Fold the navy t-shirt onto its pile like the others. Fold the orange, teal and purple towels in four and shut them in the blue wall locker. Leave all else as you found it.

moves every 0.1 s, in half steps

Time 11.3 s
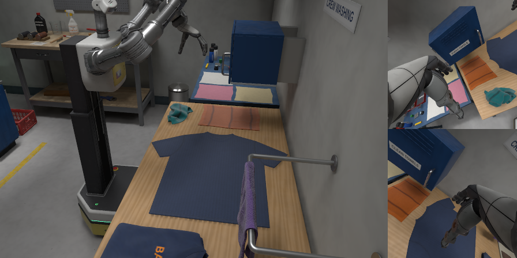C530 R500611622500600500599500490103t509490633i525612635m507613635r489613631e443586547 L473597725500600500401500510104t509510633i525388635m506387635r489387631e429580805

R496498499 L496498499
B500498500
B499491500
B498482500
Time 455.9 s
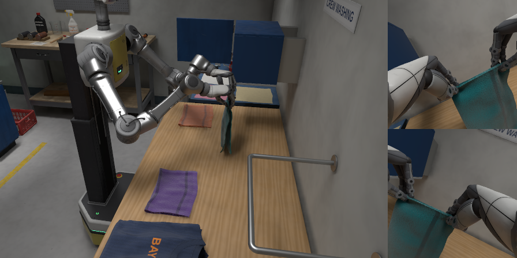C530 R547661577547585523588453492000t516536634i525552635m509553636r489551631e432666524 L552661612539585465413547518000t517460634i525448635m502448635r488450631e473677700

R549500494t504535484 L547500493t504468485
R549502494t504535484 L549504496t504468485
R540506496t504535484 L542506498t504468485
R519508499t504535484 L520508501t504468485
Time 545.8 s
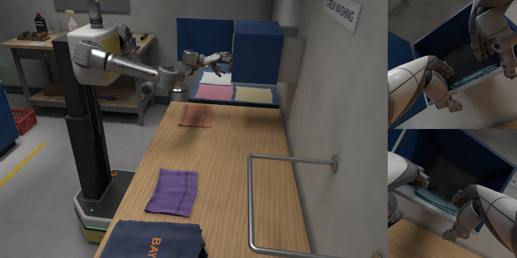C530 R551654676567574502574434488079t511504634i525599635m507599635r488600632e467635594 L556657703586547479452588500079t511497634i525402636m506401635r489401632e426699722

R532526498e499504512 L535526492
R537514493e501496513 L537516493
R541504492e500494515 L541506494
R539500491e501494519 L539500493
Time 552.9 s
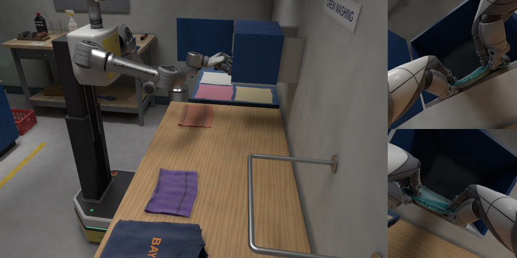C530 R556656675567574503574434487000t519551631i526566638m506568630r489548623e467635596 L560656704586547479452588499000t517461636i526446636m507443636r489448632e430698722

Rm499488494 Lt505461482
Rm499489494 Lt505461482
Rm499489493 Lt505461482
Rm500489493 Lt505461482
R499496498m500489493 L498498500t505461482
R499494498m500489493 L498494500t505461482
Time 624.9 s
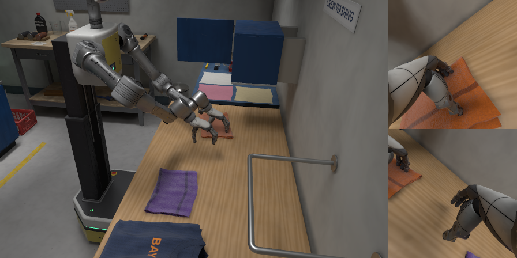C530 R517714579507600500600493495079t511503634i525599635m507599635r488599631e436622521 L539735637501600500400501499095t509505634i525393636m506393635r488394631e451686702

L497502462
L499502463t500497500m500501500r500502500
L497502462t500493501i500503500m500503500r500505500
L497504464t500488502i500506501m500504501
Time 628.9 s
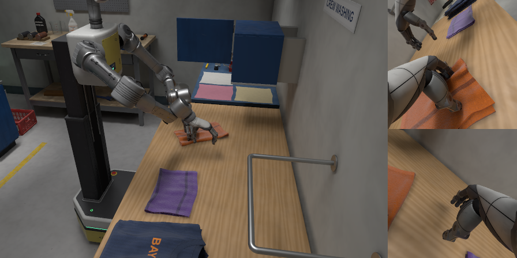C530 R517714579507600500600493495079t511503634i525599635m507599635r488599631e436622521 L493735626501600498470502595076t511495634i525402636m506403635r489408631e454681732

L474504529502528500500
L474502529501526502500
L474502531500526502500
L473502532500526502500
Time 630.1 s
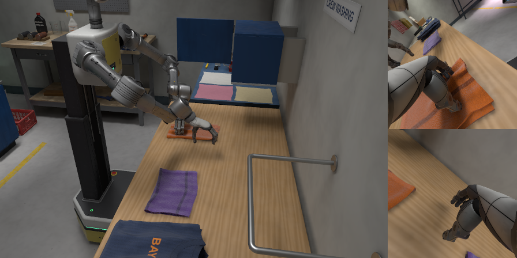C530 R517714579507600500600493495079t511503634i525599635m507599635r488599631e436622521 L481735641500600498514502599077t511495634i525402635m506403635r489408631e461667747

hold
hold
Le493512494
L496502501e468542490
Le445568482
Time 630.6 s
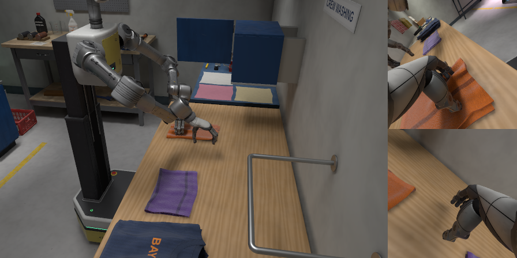C530 R517714579507600500600493495079t511503634i525599635m507599635r488599631e436622521 L481735640500600498514502599077t511496634i525402636m506404635r489408631e458670747

Le435578473
Le431576464
Lt500499500e429572455
Le429568445
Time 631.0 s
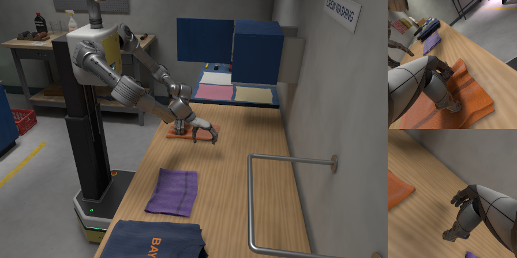C530 R517714579507600500600493495079t511503634i525599635m507599635r488599631e436622521 L481735640500600498515502599077t511496634i525402636m506404635r489408631e443686741

Le441554448
hold
L497504503
hold
hold
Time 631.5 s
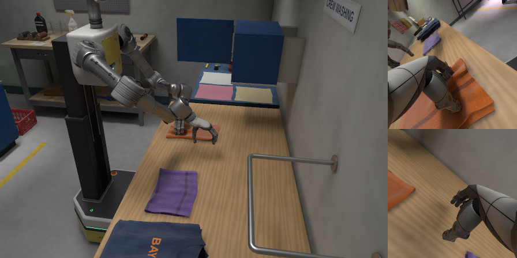C530 R517714579507600500600493495079t511503634i525599635m507599635r488599631e436622521 L481735641500600498515502599077t511496634i525402636m506404635r489408631e435693735

hold
Lt500501500i500499500m500498500r500498500
Lt499507501i500493501m500492501r500490501
L500502502t498513499i500488500m500486500r500482500
Lt498513499i500488499m500485500
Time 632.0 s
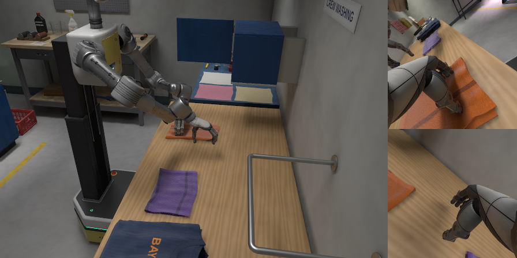C530 R517714579507600500600493495079t511503634i525599635m507599635r488599631e436622521 L481735641500600498514502599094t510504634i525393636m506394636r489394632e435693735

Lt498511498i500491498m500488499r500489499
Lt499508498i500494498m501492499
Lt499506498m501493500
Li500498499
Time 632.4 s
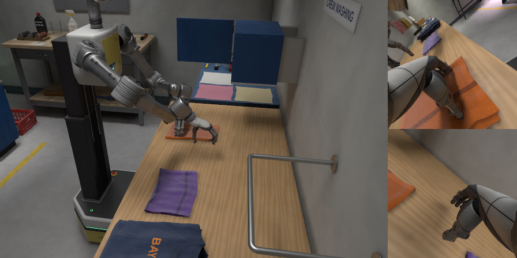C530 R517714579507600500600493495079t511503634i525599635m507599635r488599631e436622521 L481735641500600498514502599104t509512633i525386634m507385635r489387631e435693735

L497500503m500497500
Le498504493
L498500501i500501501
Lt500500499i500502501m500500499
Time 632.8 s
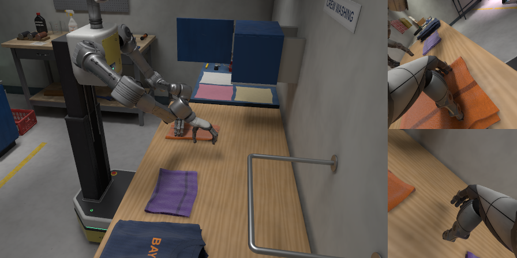C530 R517714579507600500600493495079t511503634i525599635m507599635r488599631e436622521 L481735641500600498514502599104t508513632i525385634m506385635r489387631e435693734

Lt500499500
Li500502501m500501500
Lt500498501
L498498501t500497501
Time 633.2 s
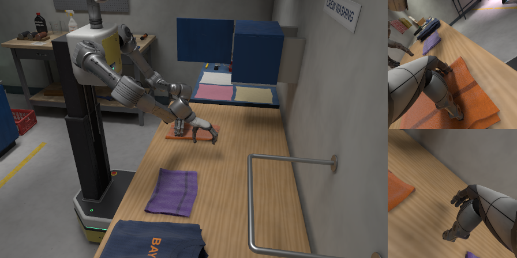C530 R517714579507600500600493495079t511503634i525599635m507599635r488599631e436622521 L481735641500600498514502599104t508513632i525387635m506385635r489387631e435693734

L498496501t501496501m501502500
L500492502t501496501i500501500
L500486502t501496501
L500480502t500498501i500499500m500501501
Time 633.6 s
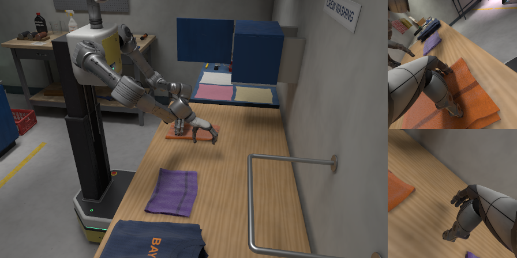C530 R517714579507600500600493495079t511503634i525599635m507599635r488599631e436622521 L481733641500600499514502599102t509508633i524392636m507387635r489387631e435693734

L498474501t500501501
L498470501t500502500
L498476501
L500488500
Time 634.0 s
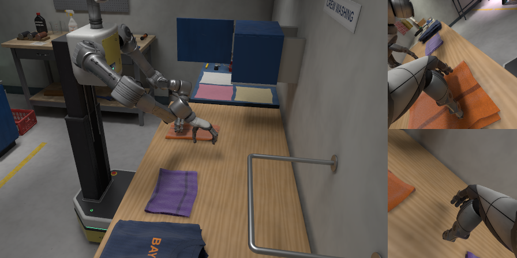C530 R517714579507600500600493495079t511503634i525599635m507599635r488599631e436622521 L481728641500600499515501599104t509510633i524390635m507387636r489387631e437692735

hold
hold
L498498501
Re492522498
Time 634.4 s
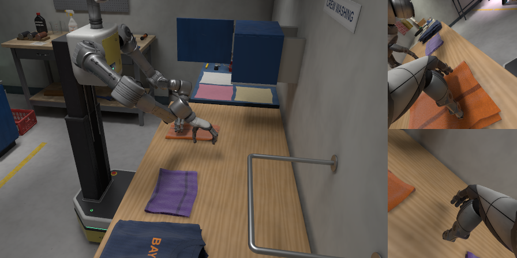C530 R517714579507600500600493495079t511503634i525599635m507599635r488599631e436622521 L481728641500600499515501599104t509510633i524390635m507387636r489387631e437692735

Re479546493
R498500501e471564493
Re466574496
Re465576499
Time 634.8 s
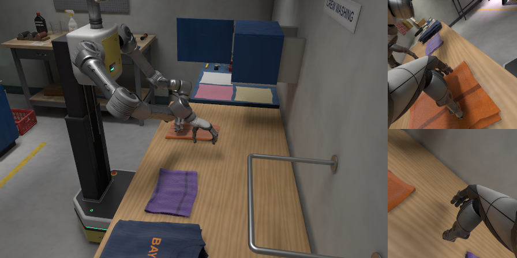C530 R517714579506600500600494495079t511503634i525599635m507599635r488599631e430633519 L481728641500600499515501599104t509510633i524390635m507387636r489387631e437692735

Re466574504
Re467578510
Re467580516
Re467582525
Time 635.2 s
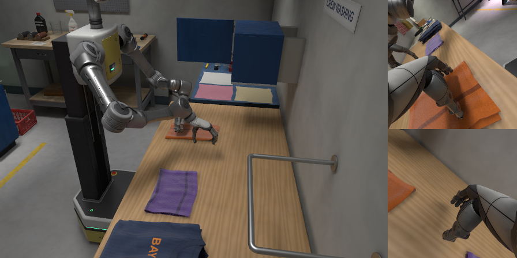C530 R517714579506600500600494495079t511503634i525599635m507599635r488599631e423649521 L481728641500600499515502599104t509510633i524390635m507387636r489387631e437692735

Re467582531
Re476566529
hold
hold
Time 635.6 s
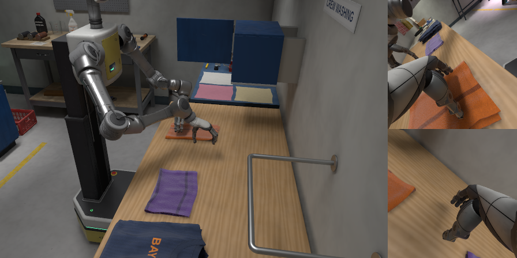C530 R517714579507600500600493495079t511503634i525599635m507599635r488599631e417662525 L481728641500600499515502599104t509510633i524390635m507387636r489387631e437692735

hold
L499496504500496500500r500501500
R497496503t499497500i500503500m500504500r500503500 L502492507500492500500t500497501i500502500m500504500r500504500
R496496507502500500500t499493500i500507500m500507500r500507500 L505488514500484502500t500493502m500502500
R496498509t499491500i500509500m500509500r500509500 L508486518500476502500t500499500i500498499r500501500
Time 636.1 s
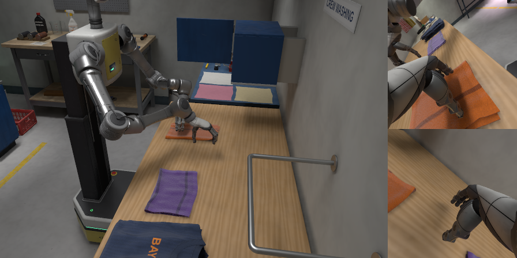C530 R517714579507600501600493495086t510500634i525602635m507602636r488602631e417662525 L482726642499600498508502600099t509507634i524394637m507390636r489390631e436692736

R494500515504498501500 L509484521499468504500t500499500i501496499r500501500
R493502519 L513480522499464504500t500491502i500499500m500503500
R493502521504500499500 L513482522499464504500t500500499i501495499m500500499
R490502524504500499500 L516484520499464504500t500501500i500498499m500499500e471516493
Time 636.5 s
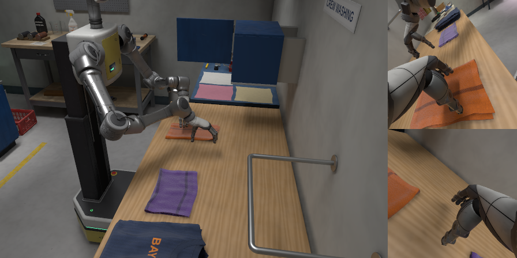C530 R516715583506600503600494495098t509494634i525608635m507608635r488609631e417663526 L485723646497600497483502598093t510501635i525393636m507391635r489391631e430695737

R489502526504498501500 L516488518499462504500t499495500i500501500m500501500
R489502528504498501500 L516488518500462502500t500503499i500497499m500501500
R488504530504498501500 L515492516500464502500t499502500i500495499m499500500
R488504532504500501500 L515494516499464504500t499498500i500497499m500502500
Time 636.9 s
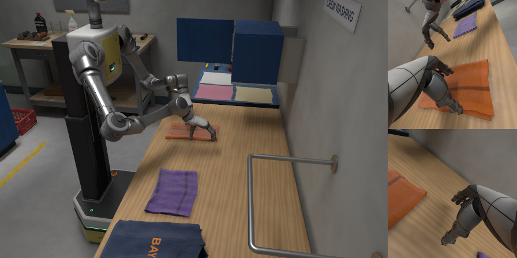C530 R513716589506600506600495496098t509494634i525608635m507608635r488609631e417666528 L488721650495600495456502590097t510505634i524393636m507391635r489391631e424698735

R487504534504500501500 L515496514499464504500t500502499i500498499m499500500
R485506535506498501500 L516498512498464501500i500500499m500501500
R484508537506498501500 L516502512498462501500m500499500
R483510541506498501500 L516502512496462501500
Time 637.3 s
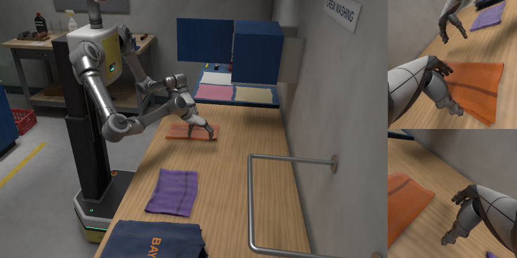C530 R511718596505599510600496497098t509494634i525608635m507608635r488609631e417669531 L492720652494599491433502574098t509506634i524392635m506392635r489391631e418701730

R481512545504498501500 L516504512496464501500
R480514548504498501500 L518506511497464503500
R478516554506498501500 L518510509497464503500e490504483
R476518556506500501500 L518512509496464501500e493502494
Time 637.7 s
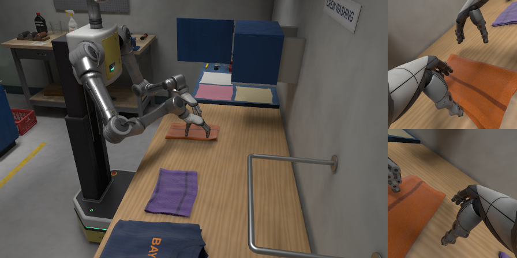C530 R507721606503599514600497498098t509494634i525608635m507608635r488609631e417674536 L496722654494599487415502553099t509507633i525392635m506391635r489391631e413704725

R475518560506500501500 L518514509496464501500e500500502
R474518564506498501500 L517514506496464501500e501500496
R475518558504498501500 L517514504496466501500e503500495
R477518550504498501500 L514514503498472501500e505500495
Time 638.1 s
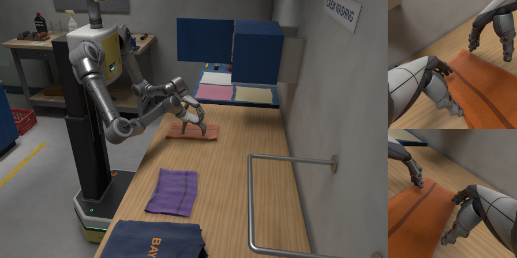C530 R502725619502598518600498499098t509494634i525608635m507608635r488609631e416680544 L501725656497598482404502529099t509507633i525392635m506391635r489391631e413704724

R483512537 L510510502498480500500e505500495
R490506522 L504504501498488500500
R493502511 L500502500500494500500
hold
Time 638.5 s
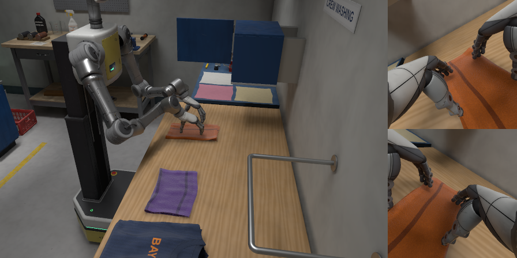C530 R499727625502598519600498499098t509494634i525608635m507608635r488609631e416683547 L502727656499598481402502518099t509507633i525392635m506391635r489391631e412704723

hold
hold
hold
R496506499500504500500 L499506496500504500500
R493514496500508500500 L500514492500508500500
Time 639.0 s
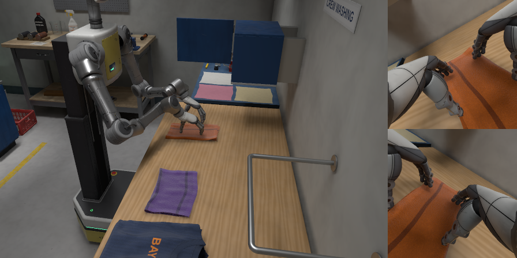C530 R499728625502598519600498498098t509494634i525608635m507608635r488609631e415683547 L502728655498598481402502519099t509507633i525392635m506391635r489391631e413704723

R493520496 L500518494
R495520497 L497520495
R499520498 L497522497
R498520500 L498520500
